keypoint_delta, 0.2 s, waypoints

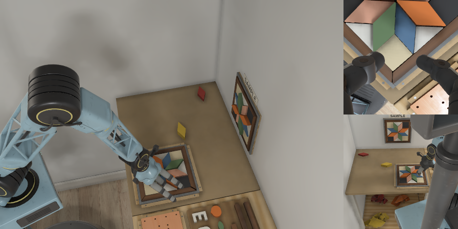R -126 1271 746, 15 97 21, 83 0 -55, 44, tips 0 -35 176, 30 125 157, 0 32 178, -30 125 156. Base. Camera 1376, -3 76 65, 100 4 0

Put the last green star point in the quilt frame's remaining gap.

R507488468486502492494503487t500500500i500499501m500500500r500500500 B500500500
